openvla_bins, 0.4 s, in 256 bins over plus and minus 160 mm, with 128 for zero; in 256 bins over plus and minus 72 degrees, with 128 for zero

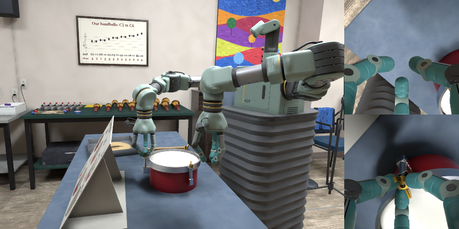R -114 160 985, -2 98 18, 87 -8 49, 9, tips 0 -12 145, 12 7 145, -10 6 145. L 119 136 751, -2 98 18, -100 -2 -3, 21, tips 0 19 147, 16 -9 146, -17 -9 147. Base. Camera 462, 2 -98 -18

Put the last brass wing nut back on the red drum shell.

127 128 128 126 213 143 0 128 128 128 128 128 128 128 128 128 128 128 128 128 128 128 39 128 128 128 128 128 128 128 128 128 128 128 128
